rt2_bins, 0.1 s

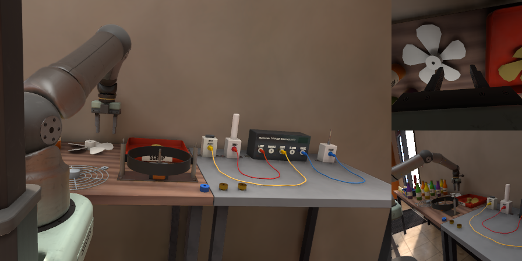R 702 -41 887, 0 0 -100, -6 -100 0, 56. Base. Camera -460 -207 1130, 97 -18 -18, -17 -98 9

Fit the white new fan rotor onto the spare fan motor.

0 129 142 126 128 128 133 125 128 128 128
